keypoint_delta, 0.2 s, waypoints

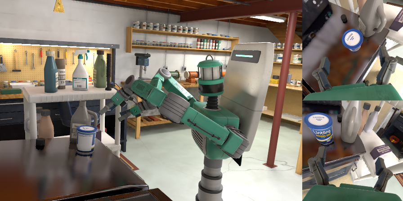R -172 417 1505, -88 47 -5, -5 1 100, 116. L -224 337 1313, -67 73 14, 25 5 97, 116. Base. Camera 629, 1 20 98, 100 -5 0

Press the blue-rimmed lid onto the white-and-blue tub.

done
